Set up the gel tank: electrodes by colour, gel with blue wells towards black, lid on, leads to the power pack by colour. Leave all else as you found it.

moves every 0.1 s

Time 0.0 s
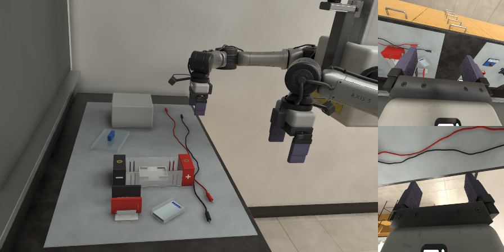C524 R517607536500600500481500598094e547571611 L567585421500600500519500402094e644552398

hold
B503500503
B512500511
B525500522
B539499533
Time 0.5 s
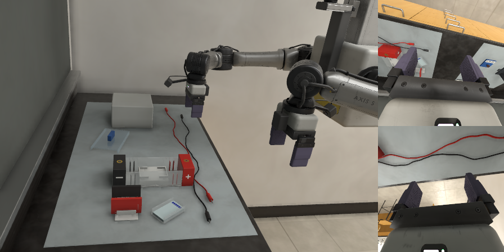C524 R512608529500600500476500597094e541571607 L566586416500600500523500403094e644552396

B550498542
B558496549
B564494555
B567492558
B567489558
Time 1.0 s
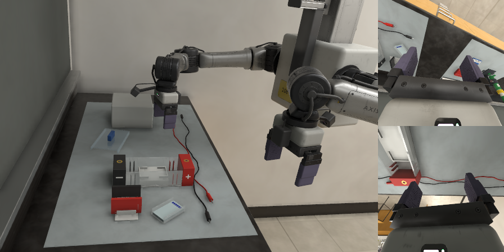C524 R486607496500600500459500591094e503571580 L561585395500600500541500409094e642552391

B563486555
B557485551
B548485544
B538487535
B527490525
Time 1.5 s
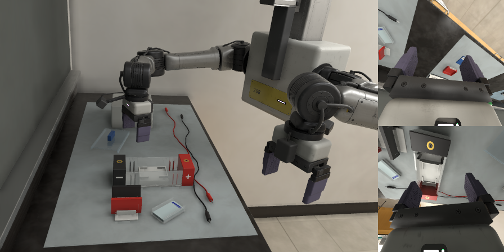C524 R469607471500600500446500584094e470571552 L558585382500600500554500416094e639552390

B515494514
hold
hold
hold
hold
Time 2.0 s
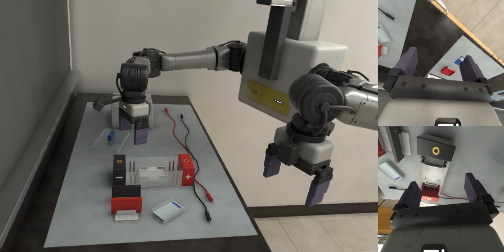C524 R468607467500600500444500583094e466571548 L559585381500600500556500417094e639552390

hold
hold
hold
R502502483500506500460
R503505465500513500460
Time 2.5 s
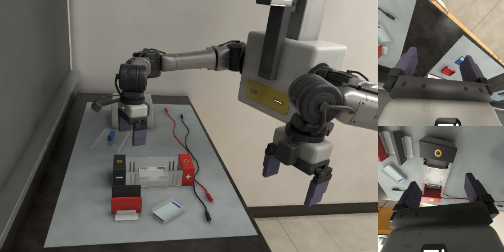C524 R467608465500600500446500584094e467571546 L558585381500600500556500417094e639552390

R506511446500518500460
R507518440500521500500
R507528443500520500460
R505534453500517501460
R503533470500511501460
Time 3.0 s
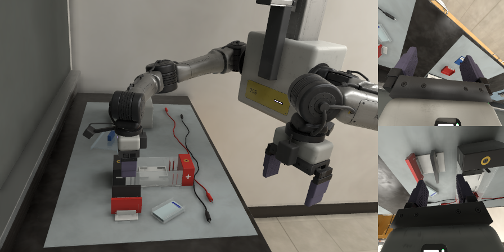C524 R469618438501600501476499597062e483574519 L558585381500600500556500417094e639552390

R502526485499506501464
R499515496
hold
hold
hold
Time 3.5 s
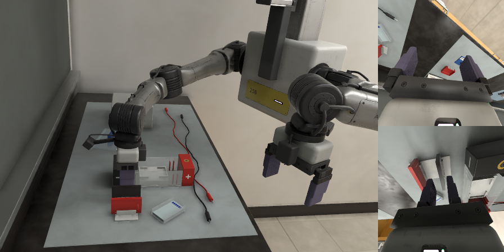C524 R470625434500600500481500598026e488577514 L558585381500600500556500417094e639552390

hold
hold
R499509500
R499518500500500500491
R500520500
R500513500500500500480
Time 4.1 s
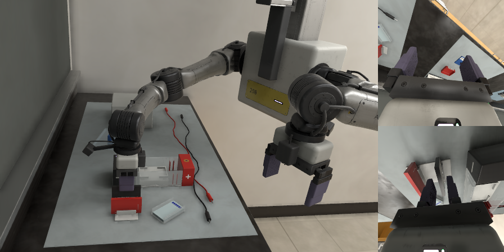C524 R470631435500600500481500598024e489580514 L558585381500600500556500417094e639552390

R500507500
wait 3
R500501500500500500497
hold
hold
R500488500e496489500
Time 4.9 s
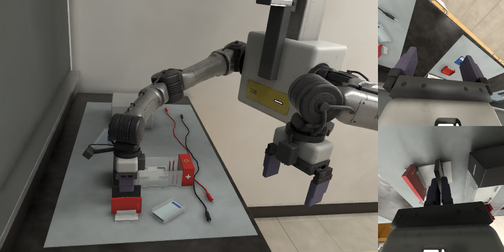C524 R469632435500600500481500598007e489581514 L558585381500600500556500417094e639552390

R500475501500498500500e493484502
R499463504500492500500
R499462510500484500500
R499466516500474500500
R499475521500467500500
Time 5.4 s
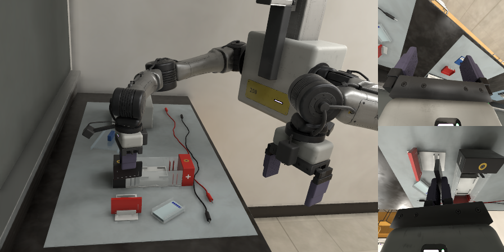C524 R469615439500600500455500589007e483573519 L558585381500600500556500417094e639551390

R499484522500464500500
R500489522500463499500e482495523
R500493522501463499500e484494523
R499495523501463500500
R499498523500463500500
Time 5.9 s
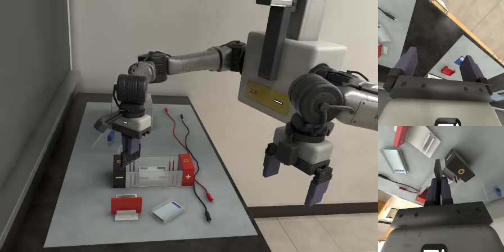C524 R469611450500600500413500549007e474570531 L558585381500600500556500417094e639552390

R499501522500463500500
R499503522500464500500
R500505521500466500500
R500509517500472500500
R500512512501479500500
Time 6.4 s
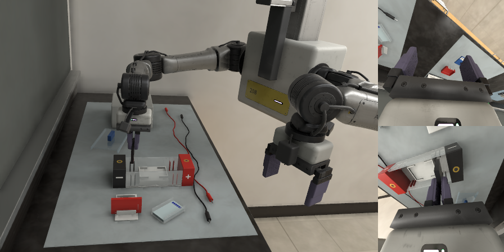C524 R469613461499600500401499490007e468572542 L558585381500600500556500417094e639552390

R500513506501488499500
R500511502
R499509500500500500500e500501501
R500506500
hold
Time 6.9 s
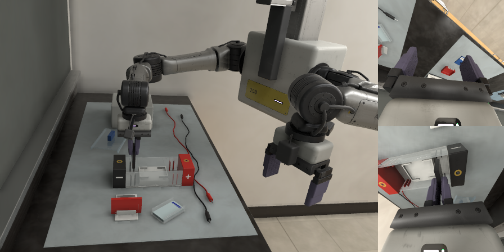C524 R469618462500600500402500479007e468574544 L558585381500600500556500417094e639551390

hold
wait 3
R499501500
R498504500500500499500
R498508500
R500513500
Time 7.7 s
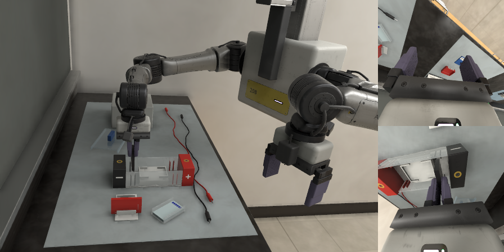C524 R469620462501600500402501480007e468575544 L558585381500600500556500417094e639551390

R500518500
R500522500
R500522500
R500520500
R500515500
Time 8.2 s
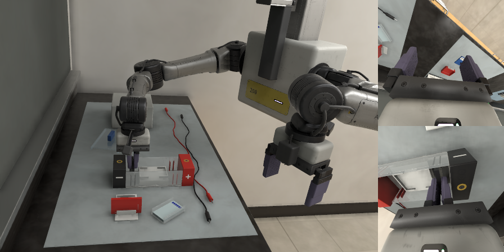C524 R469631462501600500402501480007e469580544 L558585381500600500556500417094e639551390

R500510500
R500505500
hold
hold
R500501500500500500507
R499500500
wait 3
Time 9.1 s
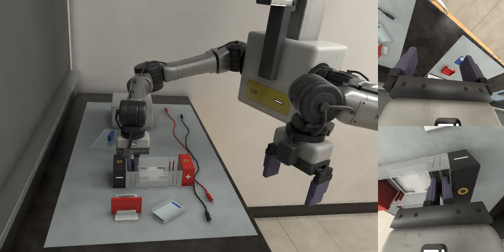C524 R469632462501600500402501480013e470582544 L558585381500600500556500417094e639551390

hold
hold
hold
hold
hold
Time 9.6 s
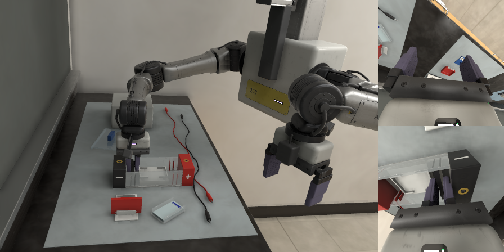C524 R469632462501600500402501480013e470582544 L558585381500600500556500417094e639551390

hold
R499487500 L485501507500502500460
R499474501 L468503514500504500460
R495461505499501500500 L450505521500507500460
R491458514500502500518e490476514 L442506524500508500500
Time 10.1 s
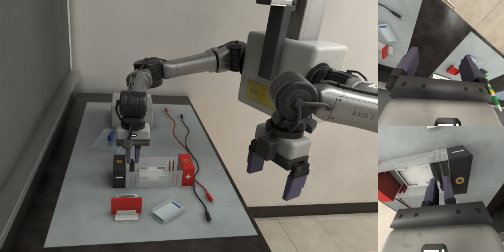C524 R468623463501600500402501480014e468578545 L547586386500600500552500414085e628550389

R485459528500504500500 L438509527500508500460
R479464541500505500500 L438510528500508501460e440494503
R474473550500506500500 L438512528500509501460
R472481553500507500500 L439513527500509500468
R471489555501507500500 L440516526500508500500
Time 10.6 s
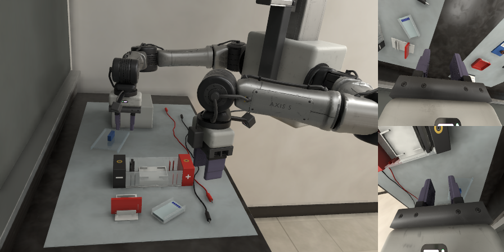C524 R459608481500600499401500488032e462569565 L519591399500600500539500408045e597549392

R470492556500507500500 L440518527500508501500
R470497556500507500500e498495552 L441522526499508501500e441507523
R471500555500507500500 L442526525499508500500
R472503552501507500500 L445531524500507500500
R475505547500506500500 L449536522500507501500
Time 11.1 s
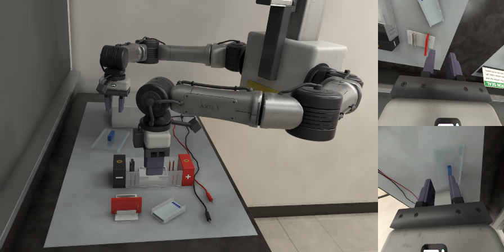C524 R443605512500600499400500502032e462568592 L486604415501600500525500403026e567555405

R482507534500504500500 L458543518500506501500
R489508522500502500500 L469546513499505500500
R496505509 L482539506e482521518
R499502502500501500500e500498502 L492527501e491512510
L499514498500500501500
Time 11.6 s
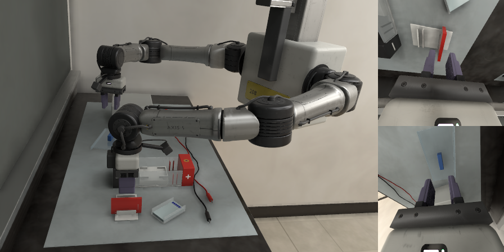C524 R438608523500600499400500506032e463569601 L472622421501600500518500402026e553566417

hold
L500501499
hold
hold
hold
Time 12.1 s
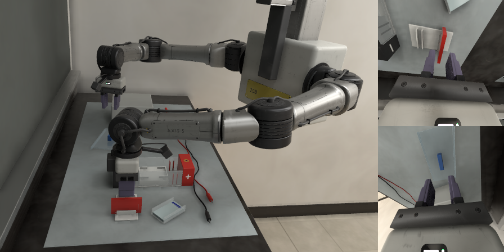C524 R438608523500600499400500506032e463568601 L472625421500600500518500402026e553566417

L500511500
L500521500500499500491
R500500501 L501523501
L500515501500500500480
L500507499
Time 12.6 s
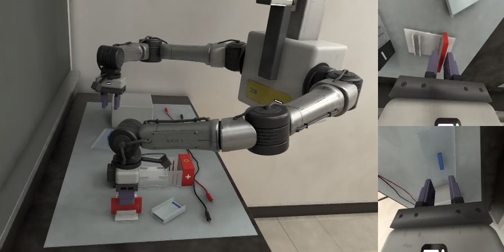C524 R438608523500600499400500506032e463568601 L472633421500600500519500402012e552571418

L500503499
hold
L500500500500500500497
R500500500
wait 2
L500488500
L501474502500501500500
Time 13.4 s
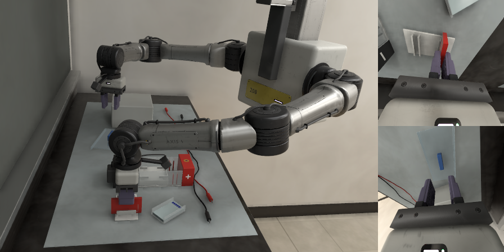C524 R438608523500600499400500506032e463568601 L472633421500600500519500402007e552571418

L504463508500507500500e506477492
L509461516500515500500e509474489
L515467528500525500500
L520475536500532499500
L522484540500536499500
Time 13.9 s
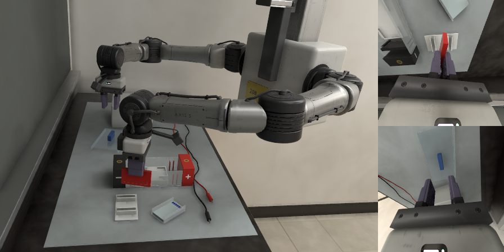C524 R438608523500600499400500506032e463569601 L478615432500600500486500401007e557560413

L522489540500537499500
L522494540500537500500e506493495
L522496541501537500500e504494497
L521498541501537499500e502496499
L521502540500536499500
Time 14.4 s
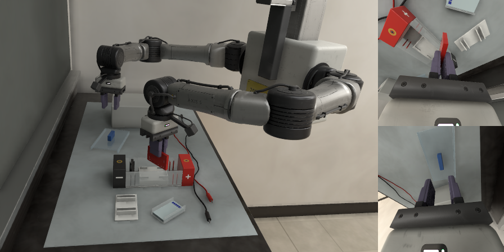C524 R438608523500600499400500506032e463569601 L490611452500600500428500430007e560557410

L521503539500535500500
L520506538500534500500
L517509531500528499500
L512511523500520499500
L506512512500511500500
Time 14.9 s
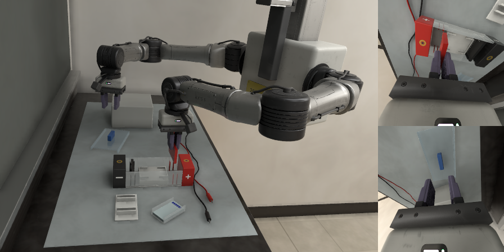C524 R438608523500600499400500506032e463569601 L499614469500600499403500476007e558559412

L502512504501504500500
L501509500
L500506499
hold
hold
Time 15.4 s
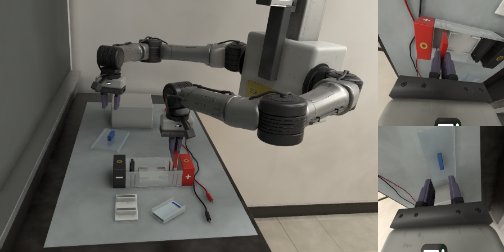C524 R438608523500600499400500506032e463569601 L500618470500600500402500480007e557562412

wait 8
L501501499
L502503498e501499499
L502508499e501500499
L501512500500501500500
L501518500
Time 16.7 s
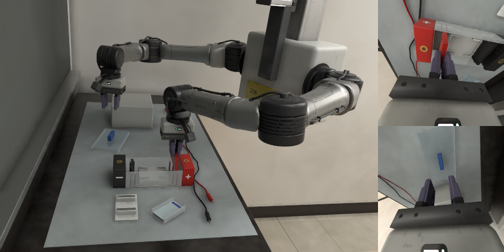C524 R438608523500600499400500506032e463569601 L501621469500600500402500480007e558562412

L500522500
L500522500
L500520500
L500515500
L500510500
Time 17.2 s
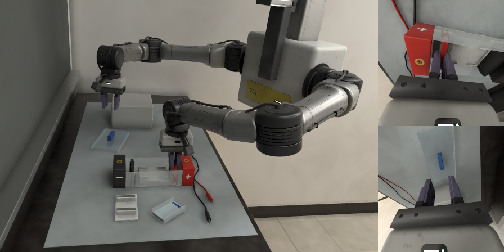C524 R438608523500600499400500506032e463569601 L501632469500600500402500480007e557569413

L500505500
hold
hold
L500500500500500500507
hold
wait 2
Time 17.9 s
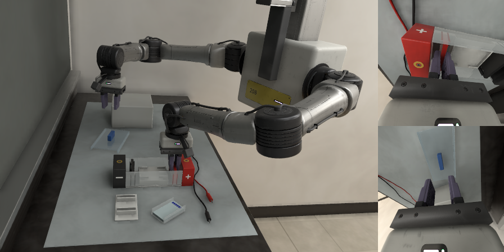C524 R438608523500600499400500506032e463569601 L501633469500600500402500480012e557569413

hold
L501500500
hold
hold
hold
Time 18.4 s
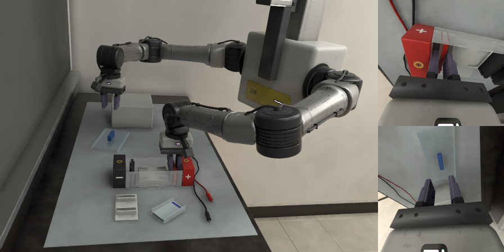C524 R438608523500600499400500506032e463569601 L501633469500600500402500480014e557569413

hold
hold
hold
hold
hold
hold
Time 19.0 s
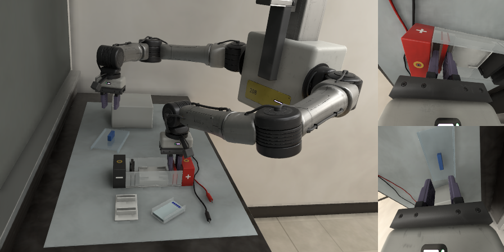C524 R438608523500600499400500506032e463569601 L501633469500600500402500480013e557569413

hold
hold
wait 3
R501515500 L501487500
R501531500501500500500 L501476497500502500500
R502545500 L501474485500509500500
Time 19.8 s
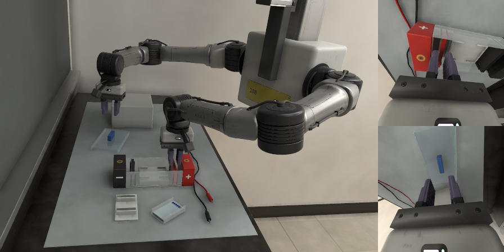C524 R438614523500600500400500507032e464571601 L501628469500600500402500481014e558567412

R502548499 L501483470500518500540
R501540500 L501491454500527500540e523489482
R501527500 L502496445500533500540
R500513500 L501500441500536500540
L501505442500537500540
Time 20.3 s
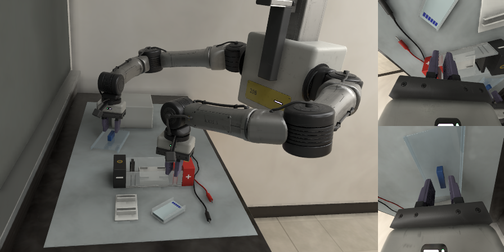C524 R439631523500600500400500506032e465578600 L501623446500600500404500528014e569563403

L501512446499534500540
L502517452499530500540
L502519468500521500535
L501518484500511500500
L500511495
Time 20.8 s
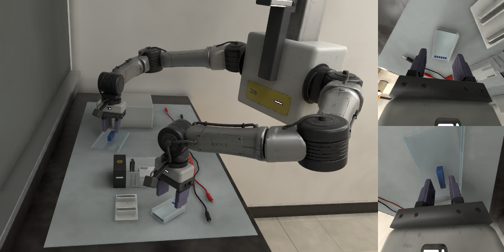C524 R439631523500600500400500506032e465578600 L501632426500600500426500567062e576567399

Le498499501
hold
hold
hold
L500500501
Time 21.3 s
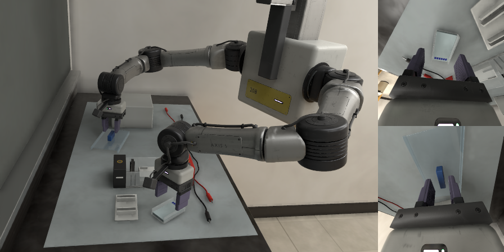C524 R439631523500600500400500506032e465578600 L501632426500600500425500567066e576567399

hold
hold
L498507502499501498500
L497514504499502496500
L498516505499502496500
L499513502499501498493
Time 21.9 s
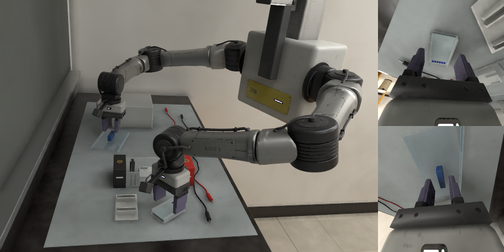C524 R439631523500600500400500506032e465578600 L500637427504600498427504568066e573569401

L500511499
L500509499500500500480
hold
hold
hold
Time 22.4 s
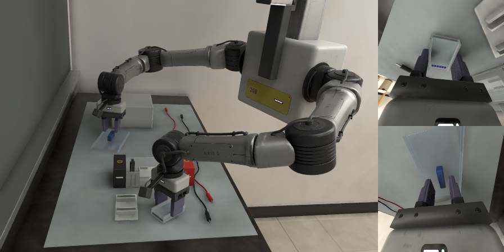C524 R439631523500600500400500506032e465578600 L500640427504600498427504568049e572571402

hold
L500500500
L500500500500500500495
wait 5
L500494500
L500487501500499500500
L498476503500493501500
L497469507500485500500e497482500
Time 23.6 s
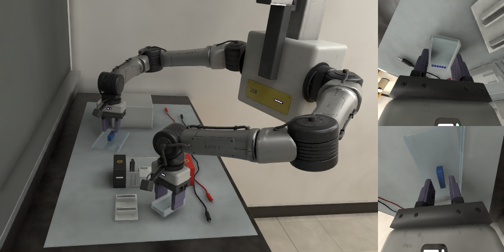C524 R439631523500600500400500506032e465578600 L500635427504600498425504566049e573569401

L494469514500475500500e495483502
L492474519500466500500e490485505
L491481522500462501500
L491486521500461501500
L491489521500460501500
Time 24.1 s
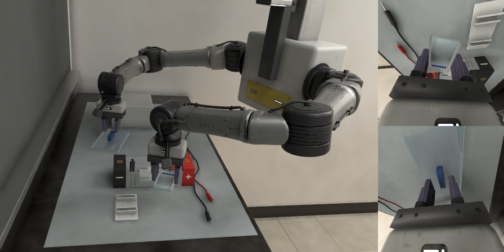C524 R439631523500600500400500506032e465578600 L496623437503600500401503514049e569562404

L491492521500460501500
L491494522500460501500e488497507
L491495522500460500500e488495509
L491496521499460500500e488495509
L491497520499461500500e487497510
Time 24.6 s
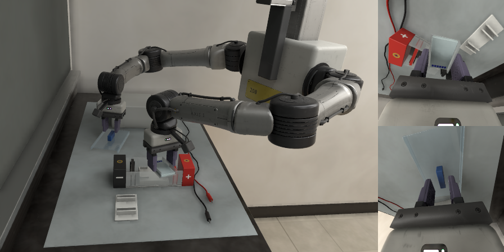C524 R439631523500600500400500506032e465578600 L492619449501600501420502440049e562561408

L491498521499461500500e486498511
L491498521500460500500e488499510
L491499521500460501500e487500511
L491500520499460501500e486500512
L492502521499461500500e486500513
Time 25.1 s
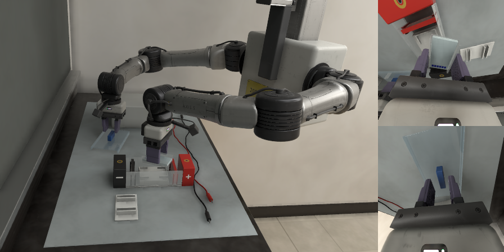C524 R439631523500600500400500506032e465578600 L487619460500600501478501402049e555560414

L492501520500463500500e486500513
L493504516500469500500e489500511
L495504512500476500500e491500509
L497507506500486500500e495504505
L499509502
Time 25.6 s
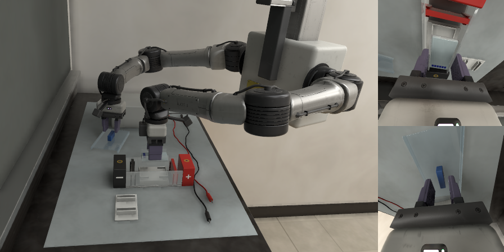C524 R439631523500600500400500506032e465578600 L485622466500600501520500402049e551561419

L500509500
L501506500
L500503500
hold
hold
hold
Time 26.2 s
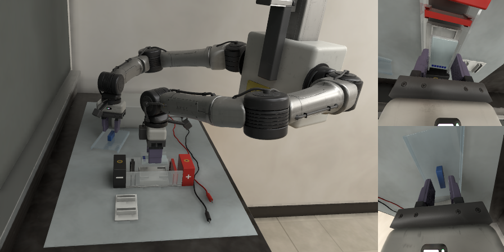C524 R439631523500600500400500506032e465578600 L485624466500600501520501402049e550563419

L500509499496500503500
L499518498493500506500
R500500500 L500520500493500506500
L500515500495501504500
L500510500
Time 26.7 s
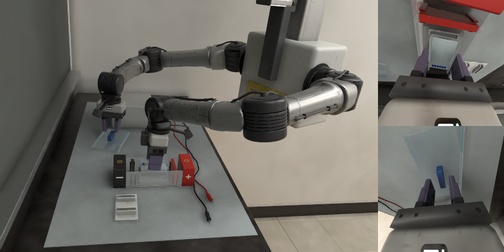C524 R439631523500600500400500506032e465578600 L485631466493599492520494402049e550565420

L500507500
L501504502
L503503504
L502503503504499498500
L501505500507500496500
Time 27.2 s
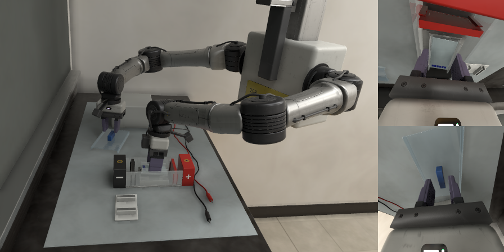C524 R439631523500600500400500506032e465578600 L485633466493600493520494402049e550566420

L500505499508500496500
L500505499505500498500
L500503499503500499500
hold
hold
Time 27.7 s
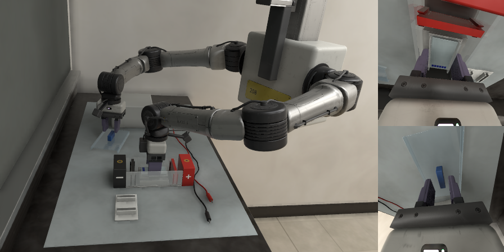C524 R439631523500600500400500506032e465578600 L485634466497600502520503402049e551569419

hold
L500501500499500500510
L500500500499500500506
hold
L500500500500500500500
hold
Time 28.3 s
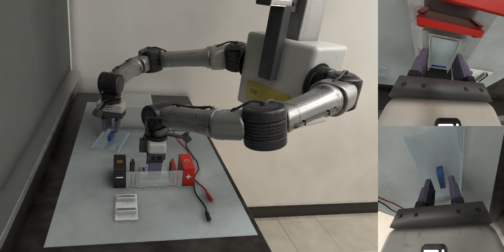C524 R439631523500600500400500506032e465578600 L485634466498600502520502402055e551569419

hold
hold
hold
R500509500 L500485500
R499518500500499500491 L502472499500498500500e501481497
R500519500 L509472491500490500500
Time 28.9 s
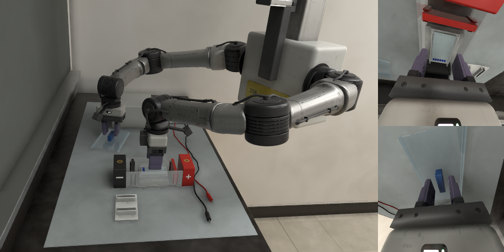C524 R439634523500600500400500506032e465580600 L485629466497600502521502402055e551566418

R500513500500500500468 L520483481499480500473
R501508500 L529491473499470501500
L534495469499465501500
L536498467499462501500
L536500467498462501500e537494475
